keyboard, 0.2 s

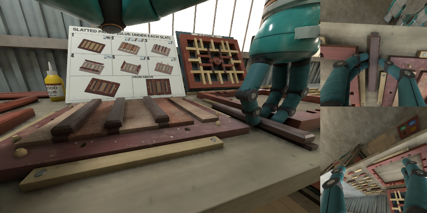R 428 -108 87, 24 94 24, -95 17 26, 126, tips 0 -75 146, 12 74 147, -12 74 147. L 180 70 175, 3 100 1, -96 3 -27, 23, tips 0 20 146, 12 -20 147, -12 -19 146. Base. Head 14 17. Camera 95, 0 30 96, 100 0 0

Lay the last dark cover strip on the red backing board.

L> z6 thumb 0 2 0 index 0 -1 0 middle 0 -1 0
